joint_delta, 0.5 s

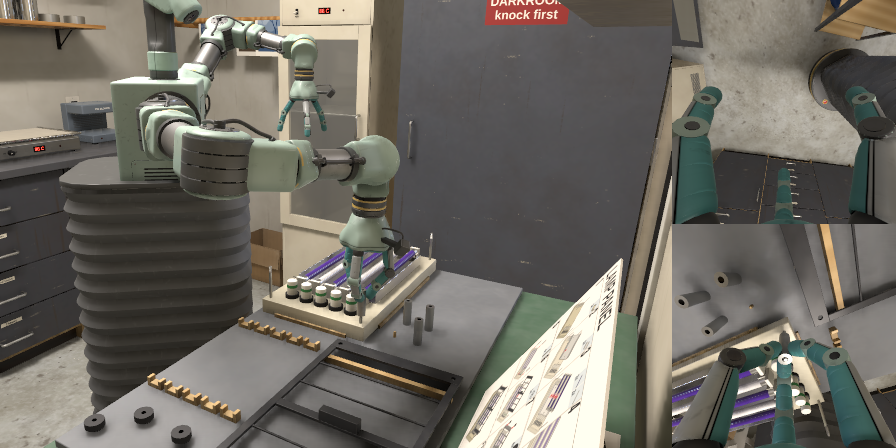R joints 91 78 -97 110 -123 103 5, 392 -442 955, -3 1 -100, -100 8 3, 10, tips 0 -12 146, 12 7 146, -12 7 146. L joints -21 126 24 112 -86 92 -85, 393 376 1141, 0 0 -100, 0 -100 0, 142, tips 0 82 147, 71 -41 147, -71 -41 147. Torso joints 399. Base. Camera 173 -1279 1359, 19 93 -30, 98 -19 2

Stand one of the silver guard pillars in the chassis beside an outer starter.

R482498496497501474512490t500508496i488495494m512492493 B500500500
